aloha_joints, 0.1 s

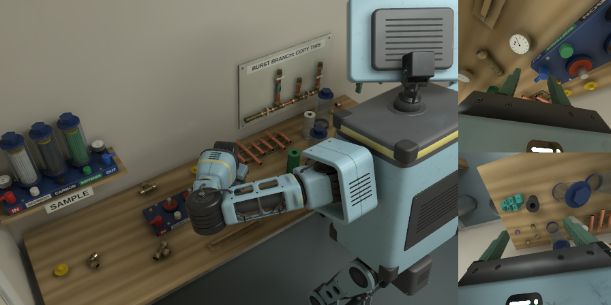R joints 108 65 -87 112 -82 98 -131, 402 -331 270, 0 1 -100, 0 100 1, 110. L joints 77 72 -84 118 81 -63 -14, 393 308 92, 15 -25 -96, 86 51 0, 56. Torso joints 509. Base. Camera -504 876 1190, 64 -39 -67, -54 -84 -2
[1.347, 1.255, -1.473, 2.053, 1.407, -1.097, -0.248, 0.51, 1.891, 1.128, -1.524, 1.961, -1.430, 1.713, -2.294, 1.00, 0.509, 0.000, 0.000, 0.000]

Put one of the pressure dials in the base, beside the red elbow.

[1.385, 1.238, -1.519, 2.142, 1.292, -1.228, 0.213, 0.51, 1.889, 1.127, -1.526, 1.959, -1.431, 1.712, -2.295, 1.00, 0.510, 0.000, 0.000, 0.000]
